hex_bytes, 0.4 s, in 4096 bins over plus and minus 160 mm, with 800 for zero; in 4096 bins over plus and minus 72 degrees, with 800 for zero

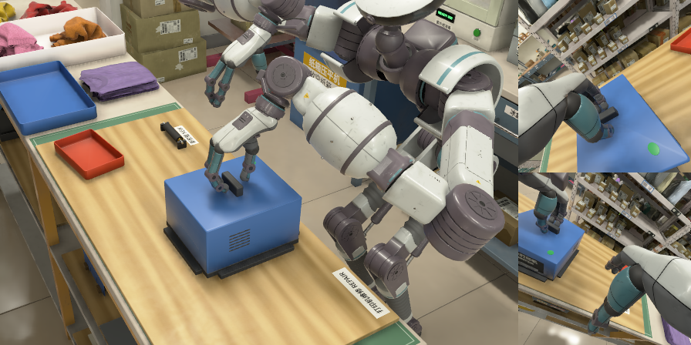R -19 743 1403, 0 100 0, -88 0 -47, 119, tips 21 -14 152, 30 130 154, 6 130 155. L -31 798 1119, -1 100 -1, 85 1 52, 39, tips 22 -28 153, 30 -87 154, 6 -87 154. Base. Camera 1815, 2 57 82, 100 -3 0

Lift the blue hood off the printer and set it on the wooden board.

8008008008008008000008008008008008008008008008007FE802884800800800ACB800800800800800800800800800800800800
